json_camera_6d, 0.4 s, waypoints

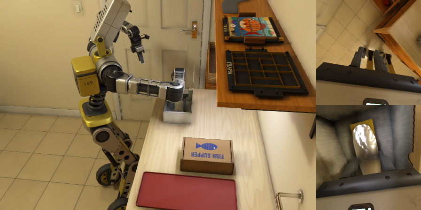R 124 8 1758, 1 91 43, -99 -5 12, 56. L -111 -300 1965, 20 76 62, 38 52 -76, 30. Base. Camera 1060, -4 -82 -57
{"right": {"position": [0.124, 0.008, 1.758], "rotation": [-0.131, 0.422, -0.897, -0.991, -0.048, 0.123], "gripper": 0.056}, "left": {"position": [-0.111, -0.300, 1.965], "rotation": [0.902, -0.389, 0.187, 0.383, 0.522, -0.762], "gripper": 0.030}, "base": [0.000, 0.000, 0.000]}

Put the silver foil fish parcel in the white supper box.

{"right": {"position": [0.124, 0.008, 1.758], "rotation": [-0.131, 0.424, -0.896, -0.991, -0.047, 0.123], "gripper": 0.067}, "left": {"position": [-0.111, -0.300, 1.965], "rotation": [0.902, -0.389, 0.188, 0.383, 0.522, -0.762], "gripper": 0.030}, "base": [0.000, 0.000, 0.000]}
